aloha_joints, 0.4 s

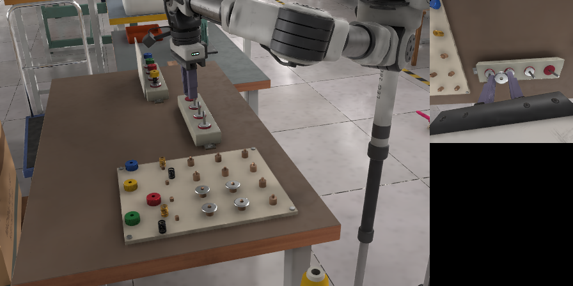R joints -39 106 82 112 72 91 98, 659 -145 104, -1 0 -100, 14 -99 0, 26. Torso joints 585. Base. Camera 862 936 527, -21 -86 -46, -97 25 -4
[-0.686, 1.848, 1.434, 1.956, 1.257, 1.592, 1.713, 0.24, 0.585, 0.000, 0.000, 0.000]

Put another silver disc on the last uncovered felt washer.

[-0.436, 1.877, 1.478, 1.869, 1.245, 1.573, 1.644, 0.19, 0.585, 0.000, 0.000, 0.000]
